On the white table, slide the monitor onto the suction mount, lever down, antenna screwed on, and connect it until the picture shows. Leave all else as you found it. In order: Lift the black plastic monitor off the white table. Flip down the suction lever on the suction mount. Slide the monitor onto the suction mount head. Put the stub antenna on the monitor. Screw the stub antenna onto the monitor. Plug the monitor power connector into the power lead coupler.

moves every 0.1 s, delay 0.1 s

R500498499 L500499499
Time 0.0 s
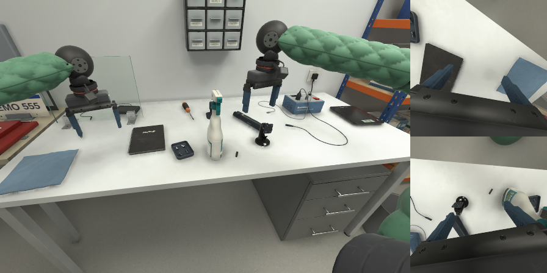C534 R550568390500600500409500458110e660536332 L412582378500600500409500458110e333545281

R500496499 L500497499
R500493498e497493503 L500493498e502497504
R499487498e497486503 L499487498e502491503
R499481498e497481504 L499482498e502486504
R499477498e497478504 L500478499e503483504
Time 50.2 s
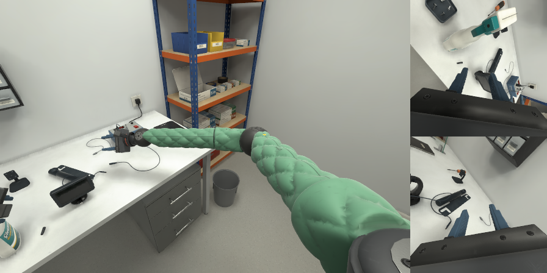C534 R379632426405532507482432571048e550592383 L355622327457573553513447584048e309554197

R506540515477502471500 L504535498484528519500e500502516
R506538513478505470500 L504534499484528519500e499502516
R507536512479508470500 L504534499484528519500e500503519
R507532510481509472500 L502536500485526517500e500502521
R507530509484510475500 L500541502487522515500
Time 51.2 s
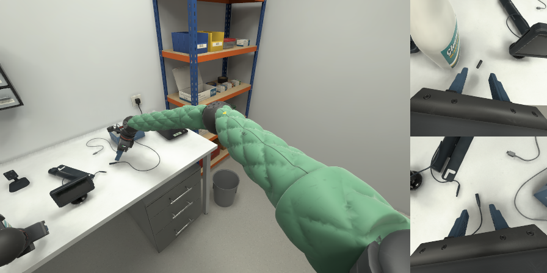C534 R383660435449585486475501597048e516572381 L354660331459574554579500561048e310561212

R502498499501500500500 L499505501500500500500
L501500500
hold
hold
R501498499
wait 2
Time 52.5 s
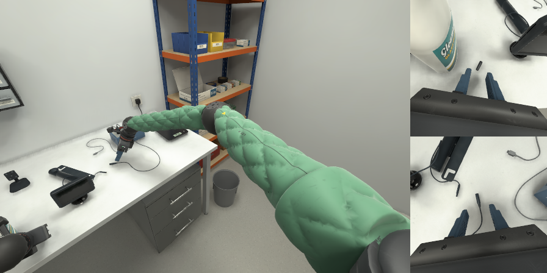C534 R383661435449585487475500597048e516572381 L352664333460568561583499555024e309565209

L495504507512511506500
L495504506511511507500
L496505506510510506500
L497506506507507504500
L498507505504504502500
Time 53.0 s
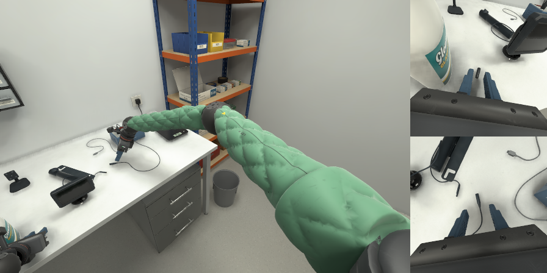C534 R383661435449585487475500597048e516572382 L349667337466551579592499539024e310571204

L499505505502502501500
L500504503501501501500
hold
hold
hold
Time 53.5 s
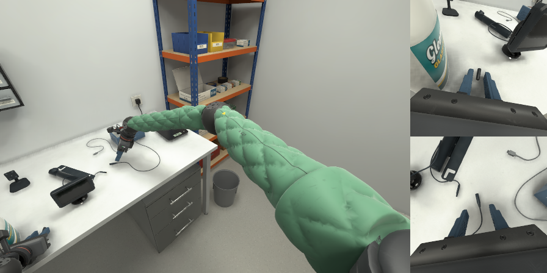C534 R383661435449585487475500597048e516572381 L348670339468549581593500537024e310573205

L501498500500500500476
hold
hold
hold
hold
hold
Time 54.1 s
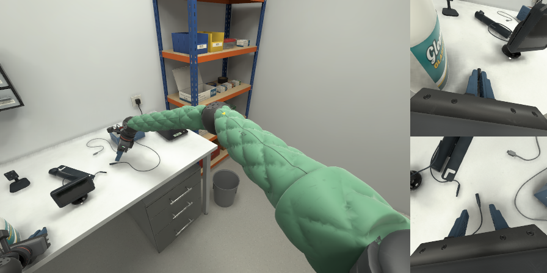C534 R383661435449585487475500597048e516572381 L348670339468549581593500537007e310573205

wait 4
L500498499
hold
hold
L501499500
hold
L502497500
L505493500
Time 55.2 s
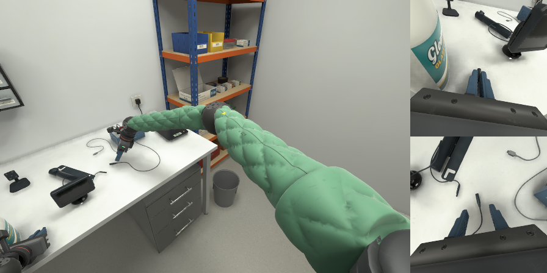C534 R383661435449585487475500597048e516572381 L348670339468549581593500537007e310573205

L510486501
L518476503e499492511
L525466505
L528459507501498497500
L528458508501496493500
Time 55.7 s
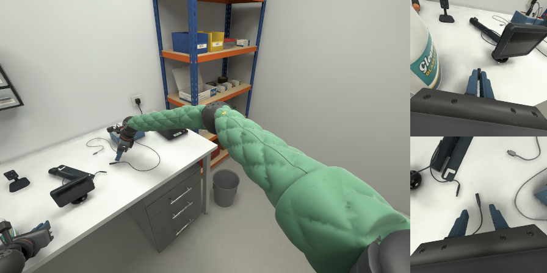C534 R384660435449585487475500597048e516572381 L357656341468549581593498538007e309568207

L523462508502492487500
L516467507504489481500e500493509
L510472506505485475500e500494506
L505475506505483473500e500496504
L504476506505481471500e500499503
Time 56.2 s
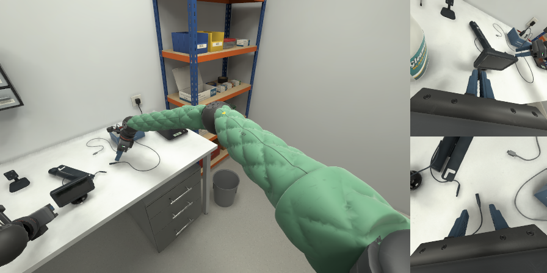C534 R383660435449585487475500597048e516572381 L364641344469556577576465555007e309564209

L504477505505480471500e500500503
L504477505505479471500e500498505
L504477505505479472500
L503477506504478472500
L503479506504478473500
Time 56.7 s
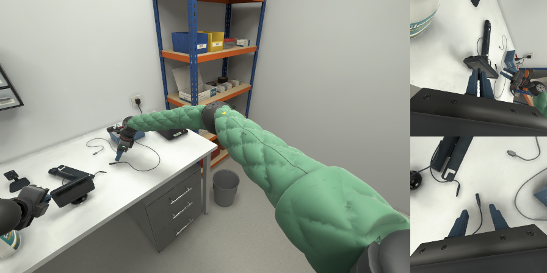C534 R383660435449585487475500597048e516572381 L366630347473565571523433571007e309563209

L504481508504477473500
L506485511504476474500
L507490515503475474500e502504525
L507495518503475475500e502504527
L507497520502474475500
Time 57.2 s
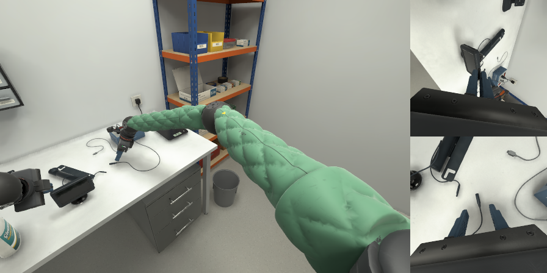C534 R383660435449585487475500597048e516572381 L368624354477574564459433562007e310564216

L508499521502474476500
L509499521502474477500
L508499520502473478500
L508499520502472478500e506512529
L508499521502472478500e507510530
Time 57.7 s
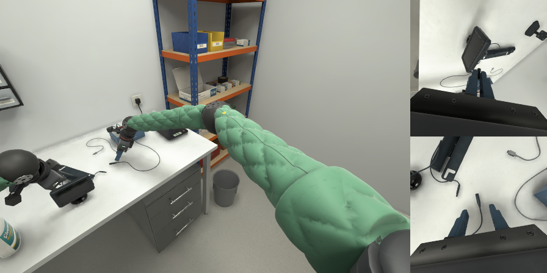C534 R383660435449585487475500597048e516572381 L371624365481581555413460528007e312569229

L509499521501471479500
L509500520500472480500
L508503519500473482500
L506506517501476485500
L505509511501483489500
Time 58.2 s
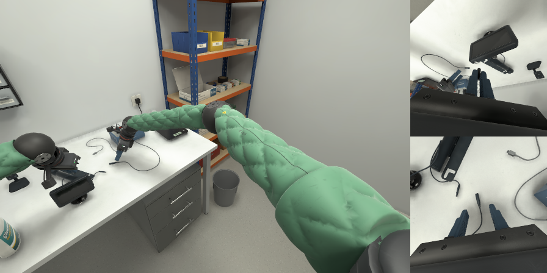C534 R383660435449585487475500597048e516571381 L375626375485587547402493481007e316575242

L504511507500489492500
L502510503500494496500
L502508501
L501503500e502502505
hold
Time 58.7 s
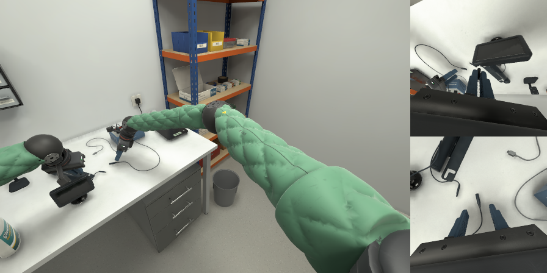C534 R383660435449585487475500597048e516571381 L376631377487588545404501470007e318578244

hold
hold
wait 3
L498501504
L495503508501500501500
L496505508
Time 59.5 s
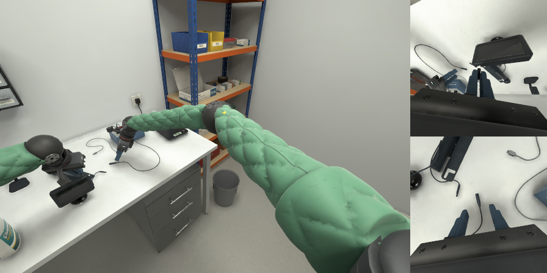C534 R383660435449585487475500597048e516571381 L375632378486588545404500471007e318578245

L498504505
L500502502
hold
hold
hold
L502500500
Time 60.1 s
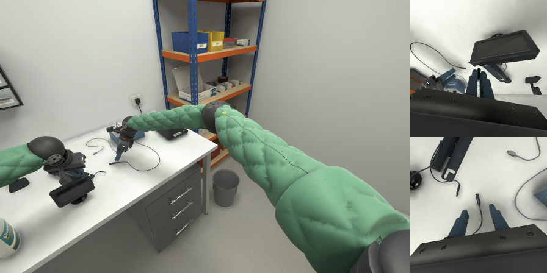C534 R383660435449585487475500597048e516571381 L373634380486588546404500471007e318579245

L502503500
L502504499
L502503498
L503501497
L504499496
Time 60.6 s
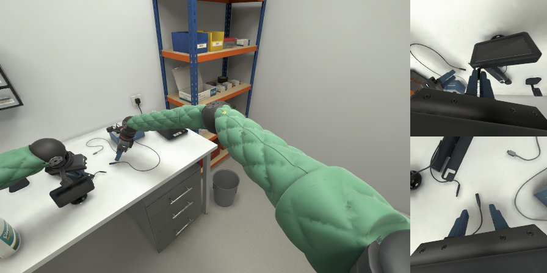C534 R383660435449585487475500597048e516571381 L374636380486588546404500471007e318580245

L505498497
L505499497
L503500498
L502501499
L501502499
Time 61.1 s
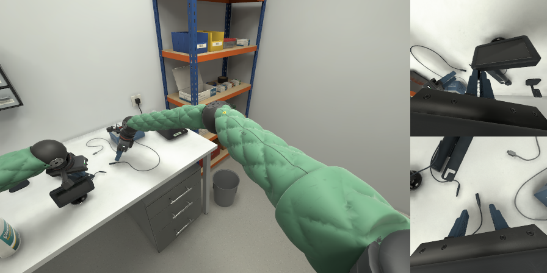C534 R383660435449585487475500597048e516571381 L375636379486588546404500471007e318581245

L501501499
L501500500
R502498498 L501498499
hold
hold
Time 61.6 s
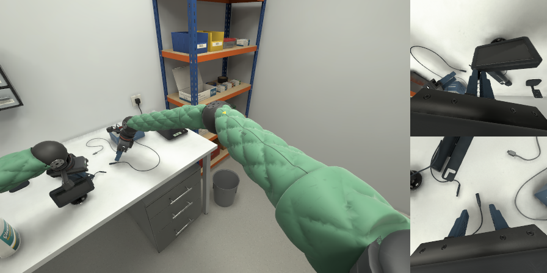C534 R383660434449585487475500597048e516571381 L375637379486588546404500471007e318581245

hold
hold
hold
L501498499500500500513
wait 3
L502498500498500499500
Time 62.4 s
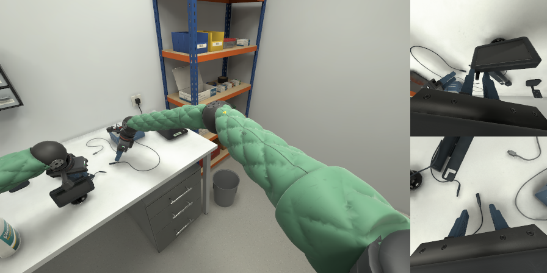C534 R383660434449585487475500597048e517571381 L375637379486588546404500471020e318581245

L501497501494500498500
L501496502488500497500
L501496502482500495500
L501498501478500493500
L500498501478500493500
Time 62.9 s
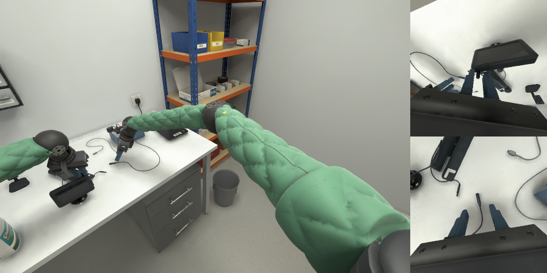C534 R383660434449585487475500597048e517571381 L375636380493597523404500471020e321579254

L501499501480500494500
L501499501484500495500
L501499500490500497480e510499521
L501498499
hold
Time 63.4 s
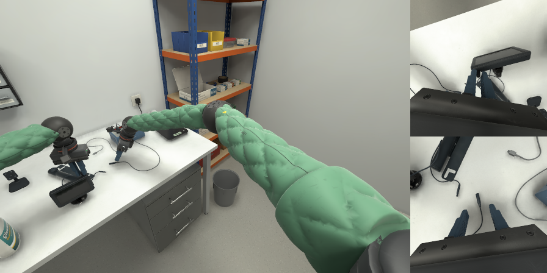C534 R383660434449585487475500597048e517571381 L375637380500600500404500471007e325576263

hold
L501498499500506500500
L501498499500516500500
L501498499500529500500
L501498500500542500500
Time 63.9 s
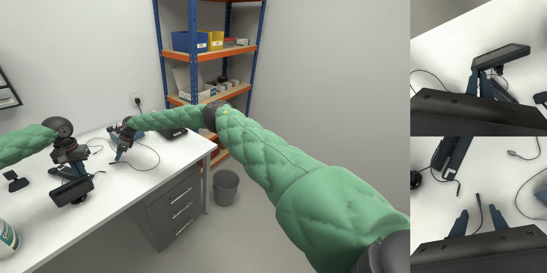C534 R383660434449585487475500597048e517571381 L375637380500600500400500493007e325576263

L501498500500551500500e504496509
L501498499500553500500
L501498499500553500500
L501498499500553501500
L501498500500554501500e504498508
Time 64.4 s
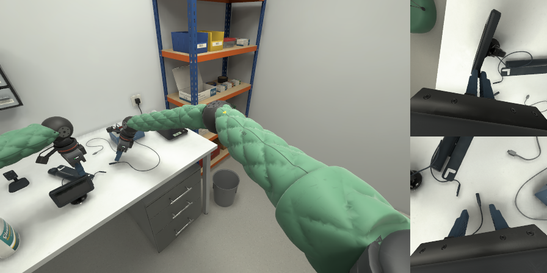C534 R383660434449585487475500597048e517571381 L375637380501600500436501577007e325575263

L501498500500553500500
L501498499500553500500
L501498499501553500500e503500506
L501498499501554500500
L501498500500553500500
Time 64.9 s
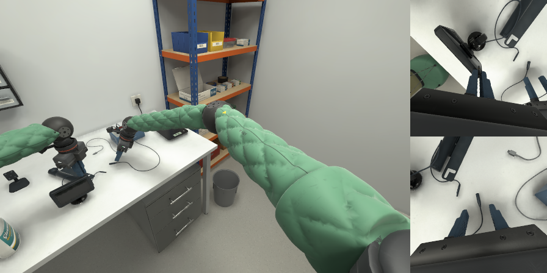C534 R383661434449585487475500597048e517571381 L375637380501600500526500597007e325572263

L501498500500554500500e504499508
L501498500501553500500
L501498499501555500500
L501498499500554500500e504500508
L501498500500548500500
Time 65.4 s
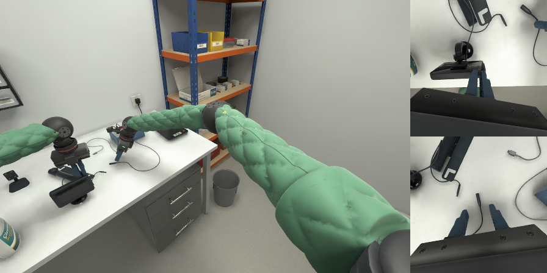C534 R383660434449585487475500597048e517571381 L375637380501600499594500533007e325571264

L501498500500538500500
L501498500501525500500
hold
hold
L501498499500500501500
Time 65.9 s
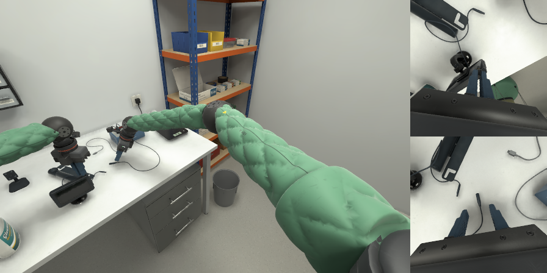C534 R383660434449585487475500597048e517571381 L375637380501600499600499495007e325570264

hold
hold
L501498500500500500510
hold
hold
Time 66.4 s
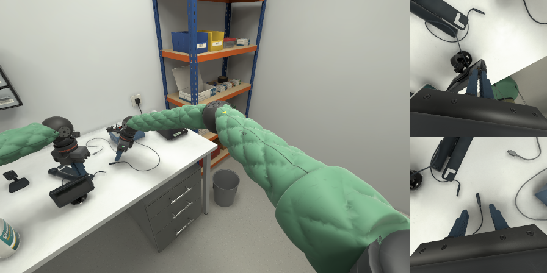C534 R383660434449585487475500597048e517571381 L375637380501600499600499495017e325570264

L502498499
L502498499500494500500
L502498499500484500500e504501508
L501498499500470501500
L501498500500456501500
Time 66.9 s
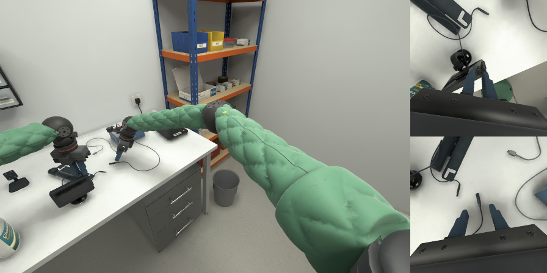C534 R383660434449585487475500597048e517571381 L375636380500600500598500517017e325569264

L501498500500447500500
L501499500500445500500e504507506
L501499499500445500500
L502498499500445501500
L502498499499445501500e504507506
